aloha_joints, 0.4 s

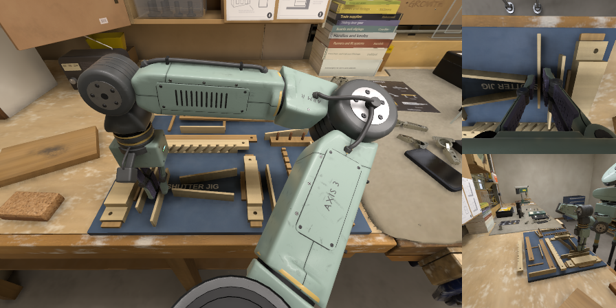R joints 40 110 -66 127 120 -96 93, 514 170 61, 0 0 -100, -1 100 0, 14. Torso joints 598. Base. Head 0 44. Camera 238 0 432, 72 0 -69, 0 -100 0
[0.690, 1.920, -1.153, 2.217, 2.101, -1.671, 1.619, 0.12, 0.598, 0.000, 0.000, 0.000, 0.001, 0.767]

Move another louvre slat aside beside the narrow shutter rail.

[0.692, 1.906, -1.174, 2.234, 2.080, -1.656, 1.624, 0.12, 0.598, 0.000, 0.000, 0.000, 0.002, 0.767]
